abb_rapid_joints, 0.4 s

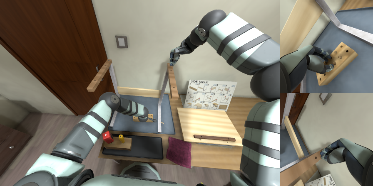R joints 128 18 66 57 63 -24 -63, 641 -135 530, 0 0 -100, 93 36 0, 0, tips 12 35 103, 20 41 105, 5 43 105, -8 35 50. L joints 88 -5 43 77 41 30 -2, 528 3 84, 1 -1 -100, -100 -2 0, 18, tips 13 -24 104, 20 -55 105, 6 -55 105, -8 -34 55. Torso joints 831. Base. Head 6 48. Camera 135 7 822, 67 7 -74, 10 -100 0
T_ROB_R: MoveAbsJ [128.1,18.0,66.4,57.1,62.9,-23.7,-63.2], vmax, fine, tool0;
T_ROB_R: g_MoveTo 0.0;
T_ROB_R: Set_thumb [11.7,35.4,103.3];
T_ROB_R: Set_index [19.5,41.1,105.0];
T_ROB_R: Set_middle [4.8,42.8,104.9];
T_ROB_R: Set_ring [-8.5,34.8,50.4];
T_ROB_L: MoveAbsJ [87.7,-5.4,42.6,77.3,41.4,30.5,-2.2], vmax, fine, tool0;
T_ROB_L: g_MoveTo 17.9;
T_ROB_L: Set_thumb [12.5,-24.3,104.2];
T_ROB_L: Set_index [20.4,-54.9,105.4];
T_ROB_L: Set_middle [5.6,-54.8,105.3];
T_ROB_L: Set_ring [-8.3,-33.9,55.4];
Set_torso [830.6];
Set_base [0.0,0.0,0.0];
Set_head [5.5,47.8];

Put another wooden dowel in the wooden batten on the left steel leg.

T_ROB_R: Set_thumb [12.6,36.6,103.0];
T_ROB_R: Set_index [19.2,39.8,104.6];
T_ROB_R: Set_middle [4.8,41.7,104.4];
T_ROB_R: Set_ring [-8.5,34.8,50.5];
T_ROB_L: MoveAbsJ [85.1,-6.4,41.1,74.2,39.5,30.6,-3.2], vmax, fine, tool0;
T_ROB_L: g_MoveTo 18.0;
T_ROB_L: Set_thumb [12.6,-24.3,104.2];
T_ROB_L: Set_index [20.4,-55.5,105.4];
T_ROB_L: Set_middle [5.2,-54.6,104.7];
T_ROB_L: Set_ring [-8.2,-33.9,55.5];
Set_base [0.1,0.0,0.0];
